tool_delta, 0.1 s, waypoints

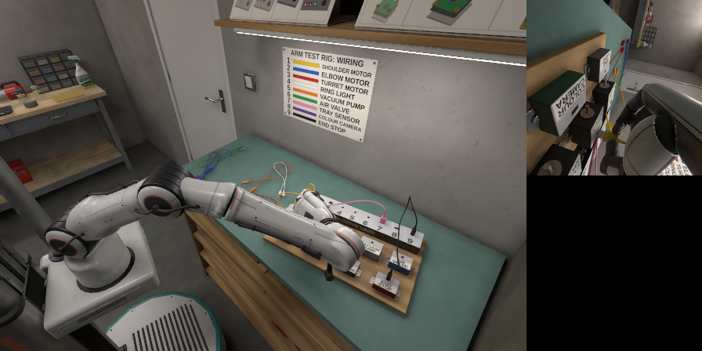R 154 642 637, 49 46 74, -83 -2 55, 2, tips 26 50 154, 26 82 156, 9 65 88, -14 62 79, -31 60 72. Base. Camera 731, -4 60 80, 100 7 0

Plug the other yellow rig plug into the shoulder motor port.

R504501502500500500498t500509496i502491495m500500500r500500500l501500500 B500501500
